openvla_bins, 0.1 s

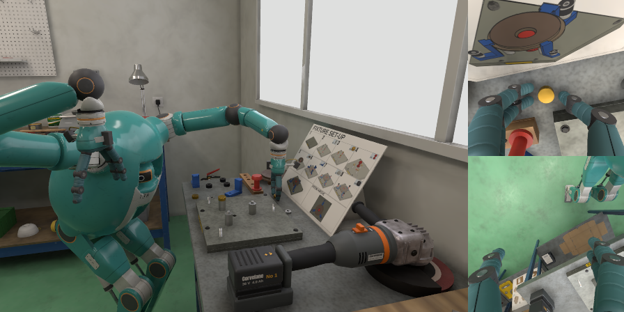R -323 70 710, 1 97 26, 26 -25 93, 126, tips 0 -75 146, 12 74 147, -12 74 147. L 166 147 1132, 1 96 26, -3 26 -96, 38, tips 0 28 145, 12 -27 146, -12 -27 146. Base. Camera 455, -1 -97 -26

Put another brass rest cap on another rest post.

128 128 128 128 128 128 255 128 128 128 128 128 128 128 128 128 128 128 128 128 128 128 69 128 126 128 128 131 128 128 131 128 128 128 128
